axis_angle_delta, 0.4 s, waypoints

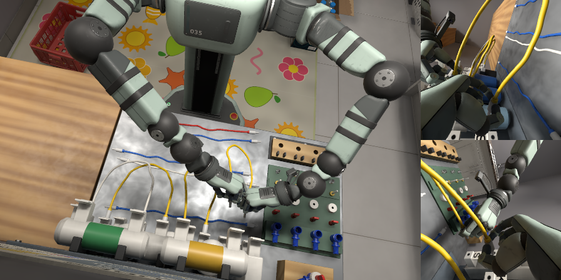R 571 140 190, 44 24 -87, -1 97 25, 3, tips 15 28 90, 16 48 92, 6 38 52, -9 37 46. L 575 190 115, 44 -24 -87, 1 96 -27, 3, tips 15 -28 91, 17 -48 92, 6 -38 53, -9 -37 46. Base. Camera 755 37 956, -41 3 -91, -16 98 10

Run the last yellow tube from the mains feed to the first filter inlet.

right position: 3.0 -0.2 -1.5; gripper: 0.1; thumb: 0.1 0.6 -0.2; index: 0.1 -0.6 -0.3; middle: 0.0 0.0 0.0; ring: 0.0 -0.1 0.1
left position: 3.0 0.3 -1.5; rotation: 0.45 0.73 0.52 0.3; gripper: 0.0; thumb: 0.1 -0.7 -0.3; index: 0.0 0.7 -0.4; middle: 0.0 0.1 0.1; ring: 0.0 0.0 0.0
base: 0.0 0.0 0.0
